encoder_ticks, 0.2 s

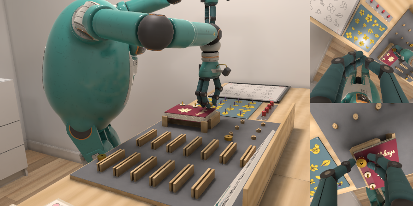R joints 65 70 -59 113 82 -87 -163, 414 -264 88, -1 -1 -100, -77 -64 1, 27, tips 0 -22 145, 12 22 147, -12 21 147. L joints 113 31 -66 74 -77 104 -21, 468 -18 336, 0 0 -100, -1 -100 0, 0, tips 0 5 144, 12 -4 147, -12 -4 147. Torso joints 478. Base. Camera 208 -1293 375, 1 97 -26, 100 -2 -5
2783,2842,1382,3336,2980,1059,194,27,0,-22,145,12,22,147,-12,21,147,3335,2400,1292,2889,1175,3226,1810,0,0,5,144,12,-4,147,-12,-4,147,478,0,0,2048

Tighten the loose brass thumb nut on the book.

2783,2841,1380,3340,2978,1059,176,16,0,-17,145,12,16,147,-12,15,147,3335,2400,1292,2889,1175,3226,1810,0,0,3,144,12,-1,145,-12,-1,146,478,0,0,2048
